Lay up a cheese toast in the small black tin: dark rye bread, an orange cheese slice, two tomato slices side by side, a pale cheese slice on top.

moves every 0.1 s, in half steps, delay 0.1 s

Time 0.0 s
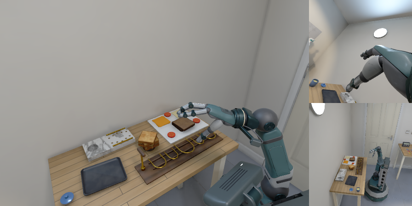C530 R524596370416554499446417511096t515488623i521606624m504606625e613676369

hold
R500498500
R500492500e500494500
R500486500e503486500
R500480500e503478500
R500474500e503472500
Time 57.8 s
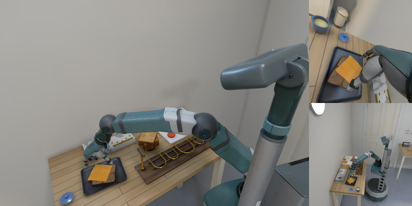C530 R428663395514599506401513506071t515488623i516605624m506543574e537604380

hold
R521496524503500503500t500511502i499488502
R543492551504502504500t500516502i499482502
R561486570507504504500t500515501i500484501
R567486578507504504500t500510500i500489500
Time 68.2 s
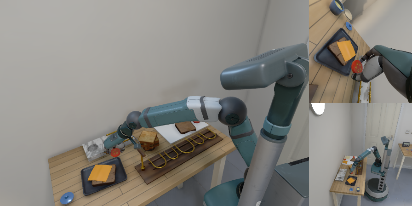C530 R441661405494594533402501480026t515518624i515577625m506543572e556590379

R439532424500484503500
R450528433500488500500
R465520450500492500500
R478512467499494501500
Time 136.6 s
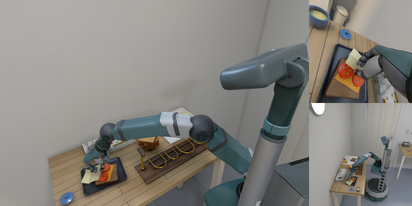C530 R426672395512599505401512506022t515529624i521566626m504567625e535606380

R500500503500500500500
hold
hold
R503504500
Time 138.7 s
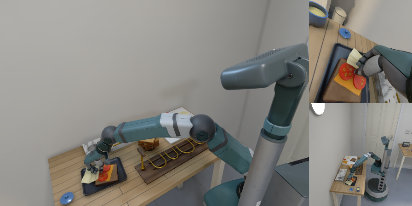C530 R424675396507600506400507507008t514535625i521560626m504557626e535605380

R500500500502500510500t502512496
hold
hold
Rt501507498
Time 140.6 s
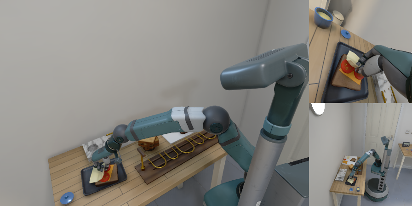C530 R433671395500600508400500507001t515541623i521558625m504554624e546596379

R520506499
R514508499500500500500
R510508501
R506504500
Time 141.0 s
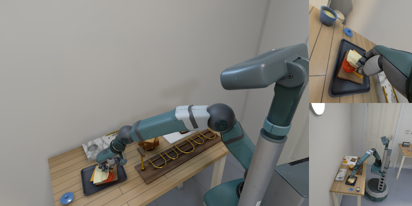C530 R437673395500600508400500507001t515540623i521558625m504554624e549594378

hold
hold
hold
Rt501503499i500497499m500502500
Rt501487502i500511501m500516502
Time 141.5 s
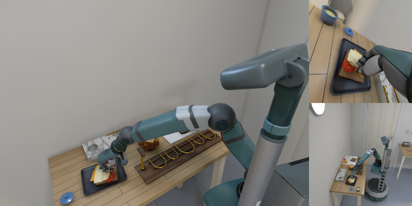C530 R438673395500600508400500507001t515540623i521558625m504555624e550593378

Rt500469502i500527501m500528502
Rt501465501i500528500m500530501
Rt500474499i500522499m500521499
Rm500511499
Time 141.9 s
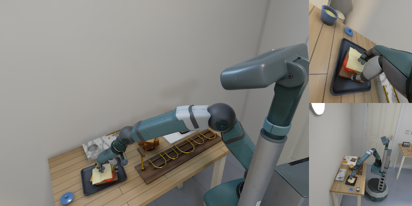C530 R438673395500600508400500507064t515507625i521586626m504586626e550593378

hold
Rm500502500
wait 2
R501498501
hold
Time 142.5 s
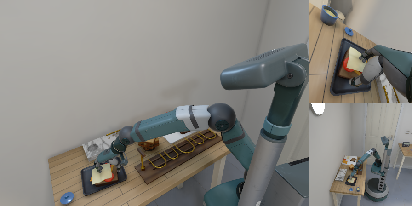C530 R438673395500600508400500507073t515503624i521590626m504591626e550593378

R500498500
hold
R500498500
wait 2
R503498500
hold
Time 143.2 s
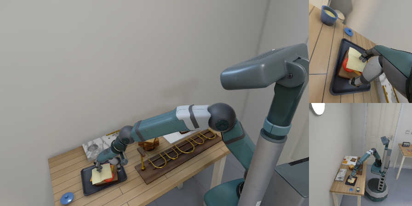C530 R438673395500600508400500507073t515503624i521590626m504591626e550593378

R500496500
R500498500
R503498500
hold
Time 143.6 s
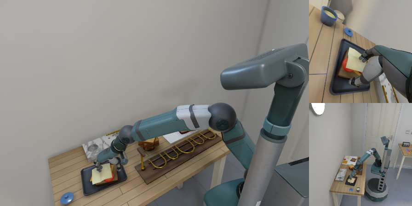C530 R438672395500600508400500507073t515503624i521590626m504591626e550593378

R501496501
R500496500
R501496499
R501496499
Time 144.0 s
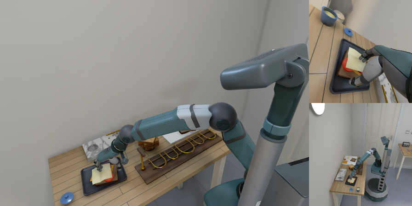C530 R439672395501600508400500507073t515503624i521590626m504591626e550593378

R501496501
R501494501
hold
R500496500
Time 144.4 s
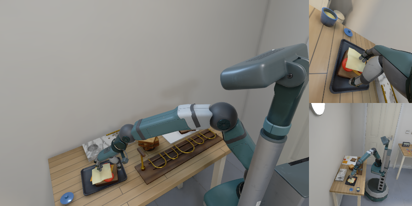C530 R439671395500600508400500507073t515503624i521590626m504591626e551592378

hold
hold
hold
R498500493
R494502486499500501500
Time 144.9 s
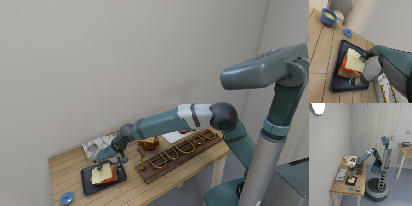C530 R439670395500600508400500507073t515503624i521590626m504591626e551592378

R490506481497500503500
R489510477497500503500
R489514477497500503500
R490514481497500503500
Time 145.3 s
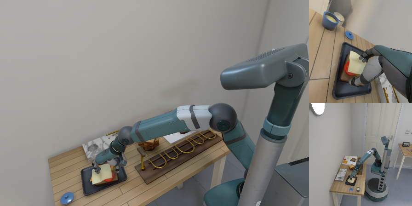C530 R437672391499600507400498506073t515503624i521590626m504591626e549593377

R495514488
R498514493500500503500
R500510497
R501508499500500500500
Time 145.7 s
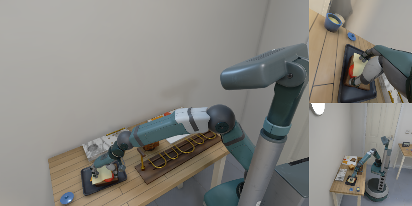C530 R435675388497600506400497506073t515503624i521590626m504591626e549594376

R500506500
hold
hold
hold
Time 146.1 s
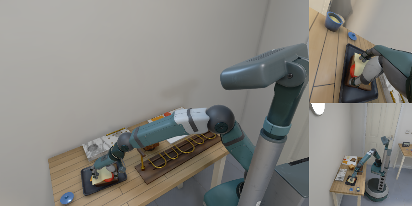C530 R435676388497600506400497506073t515503624i521590626m504591626e548594376

R497500500t500506500i500491500m500495500
R494500500
R494502500t500506500i500496500m500495500
R494500500t500506500i500497500m500495500
R494500500t500501500i500499500m500499500
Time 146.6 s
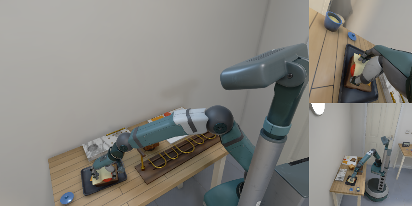C530 R434676388497600506400497506061t515508624i521583626m504586626e547595376

R494500500t501516499i499489499m500495499
R494500500t502531495i499480497m500490498
Rt502535492i499477495m500487497
R497500500t499491501i500507501m500501501
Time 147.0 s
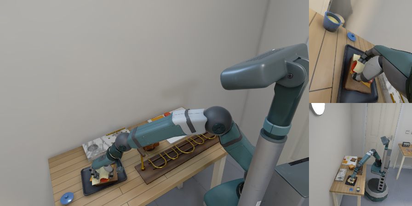C530 R433676388497600506400497506034t516526623i521573625m504577624e546595376

Rt499484501i501511500
Rt500481501i501512500m500506501
Rt500491500i501507500
Rt500499500
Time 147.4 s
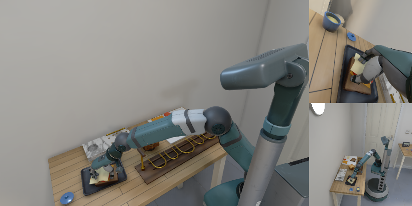C530 R433676388497600506400497506059t515508624i521584625m504582625e546596376

Rt500504500i500499500m501500500
Ri500496500m500499500
Ri499495500m500499500
hold
Ri499497500
